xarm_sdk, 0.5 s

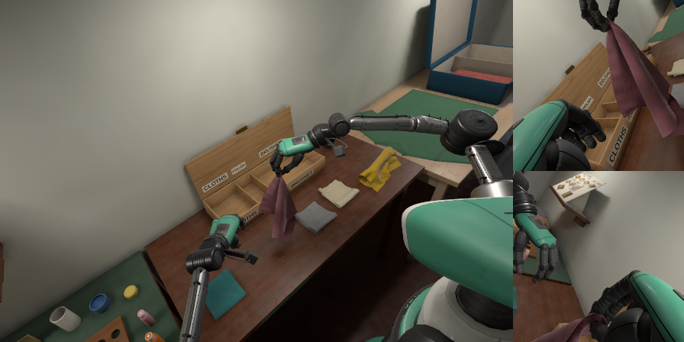R 575 -50 1147, 24 35 -91, 52 74 43, 0, tips 14 46 122, 22 55 125, 4 54 124, -12 51 122, -28 53 109. L 558 153 1039, 24 -27 -93, -62 69 -36, 32, tips 15 -23 124, 21 -70 125, 4 -70 125, -12 -71 122, -28 -73 109. Base. Camera 97 329 1692, 65 -40 -65, -62 -77 -15
right.set_servo_cartesian([574.9, -49.8, 1147.1, 154.8, 0.0, 144.9])
right.set_gripper_position(0)
right.move_thumb(14.0, 46.2, 121.5)
right.move_index(21.8, 54.7, 124.9)
right.move_middle(4.3, 54.3, 124.1)
right.move_ring(-12.2, 51.2, 121.8)
right.move_little(-27.7, 52.9, 109.5)
left.set_servo_cartesian([558.5, 152.7, 1039.3, -158.7, -0.3, -138.2])
left.set_gripper_position(288)
left.move_thumb(15.0, -22.9, 124.3)
left.move_index(21.2, -70.4, 125.3)
left.move_middle(3.6, -70.4, 125.4)
left.move_ring(-12.4, -71.1, 121.7)
left.move_little(-27.8, -73.0, 109.4)
base.move(0.0, 0.0, 0.0)

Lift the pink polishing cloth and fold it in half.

right.set_servo_cartesian([574.9, -50.7, 1148.7, 154.8, 0.5, 145.4])
right.move_thumb(17.2, 58.5, 116.0)
right.move_index(20.6, 45.3, 120.8)
right.move_middle(4.6, 51.5, 122.8)
right.move_little(-27.7, 52.8, 109.5)
left.set_servo_cartesian([542.2, 168.3, 1027.6, -156.5, -0.5, -135.4])
left.move_thumb(15.2, -23.1, 124.3)
left.move_index(21.1, -70.4, 125.3)
left.move_middle(3.6, -70.5, 125.3)
left.move_ring(-12.4, -71.2, 121.6)
left.move_little(-27.7, -73.2, 109.4)
base.move(0.0, 0.1, 0.0)
